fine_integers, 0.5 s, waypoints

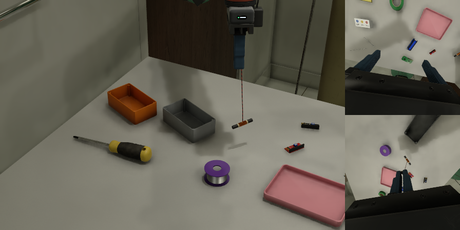R 808 -153 1011, 18 10 -98, -90 -40 -20, 5. L 805 194 1050, 0 0 -100, 0 -100 0, 110. Camera 1764 178 1562, -74 -38 -56, -45 90 -2
80796,-15290,101128,-24812,16106,-1414,518,80512,19358,105024,-31416,-1,35,11000

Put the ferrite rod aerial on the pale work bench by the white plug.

81503,-12267,96031,-25454,16505,-758,496,80474,19356,105055,-31411,-10,13,11000
